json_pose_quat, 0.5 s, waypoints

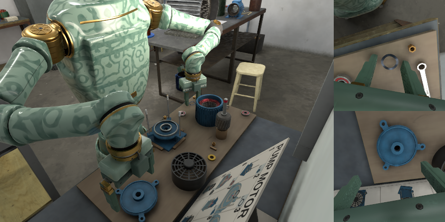R 532 -327 124, -1 -1 -100, -8 100 -1, 110. L 353 183 24, -1 0 -100, 49 87 0, 44. Base. Camera 802 -494 553, -54 60 -58, 77 64 -5
{"right": {"position": [0.532, -0.327, 0.124], "rotation": [0.004, 0.040, -0.999, 0.004], "gripper": 0.110}, "left": {"position": [0.353, 0.183, 0.024], "rotation": [0.002, -0.254, -0.967, 0.001], "gripper": 0.044}, "base": [0.000, 0.000, 0.000]}

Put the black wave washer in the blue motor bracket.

{"left": {"position": [0.353, 0.184, 0.023], "rotation": [0.000, -0.254, -0.967, 0.000], "gripper": 0.027}}
